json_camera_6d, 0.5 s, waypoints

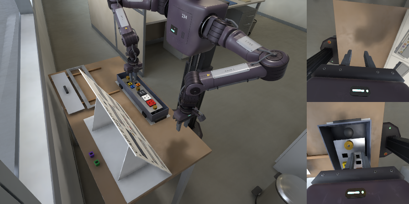R -134 -155 1282, -6 72 69, 83 -34 43, 21. L 143 123 955, -6 72 69, -83 34 -43, 38. Base. Camera 830, 6 -73 -69
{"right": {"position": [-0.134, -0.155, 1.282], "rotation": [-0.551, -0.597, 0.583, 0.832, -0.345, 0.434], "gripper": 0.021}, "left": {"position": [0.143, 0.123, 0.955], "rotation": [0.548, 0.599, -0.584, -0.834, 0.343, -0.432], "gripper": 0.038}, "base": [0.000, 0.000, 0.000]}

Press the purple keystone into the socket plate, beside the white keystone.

{"right": {"position": [-0.133, -0.156, 1.281], "rotation": [-0.551, -0.598, 0.582, 0.832, -0.345, 0.433], "gripper": 0.038}, "left": {"position": [0.143, 0.123, 0.955], "rotation": [0.549, 0.594, -0.589, -0.834, 0.342, -0.433], "gripper": 0.038}, "base": [0.001, 0.000, 0.000]}
